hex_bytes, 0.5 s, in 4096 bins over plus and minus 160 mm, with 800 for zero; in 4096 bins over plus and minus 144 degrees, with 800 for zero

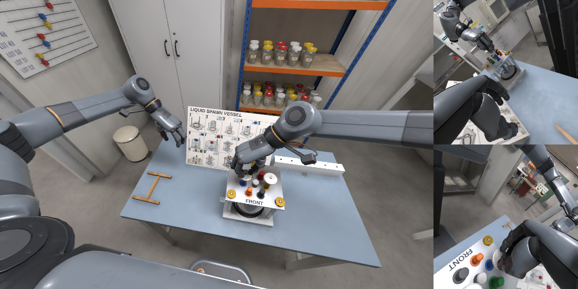R 94 418 260, 0 100 0, -100 0 -8, 13, tips 17 31 123, 25 60 124, 6 61 124, -13 40 67. L -180 450 430, 0 100 0, -91 0 42, 48, tips 17 -15 123, 27 -79 125, 6 -79 125, -13 -40 67. Base. Head 10 48. Camera 674, 0 74 67, 100 0 0

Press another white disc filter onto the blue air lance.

8007E269D8008017FDB607FA7708028158988048008A08068008007F28008008008008008007F5800800800800800800800800800800800800800800800800800
